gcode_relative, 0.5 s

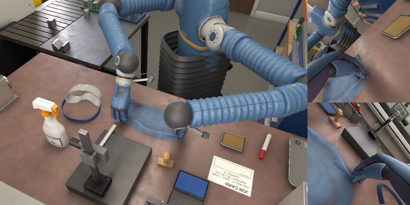R 634 482 19, -3 -4 -100, 63 78 -5, 0, tips 15 32 144, 23 45 142, 6 45 143, -11 42 138. L 454 644 20, 3 3 -100, 65 76 4, 0, tips 14 -35 143, 23 -48 141, 6 -48 142, -11 -44 137. Camera 783 1090 769, -28 -63 -73, -93 37 4

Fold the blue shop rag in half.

T1 G91 G1 X-14.2 Y-14.8 Z48.2
T2 G91 G1 X-14.8 Y-15.0 Z47.9
T2 M100 (index) -0.4 1.0 0.0
T2 M100 (ring) 0.0 0.9 0.0
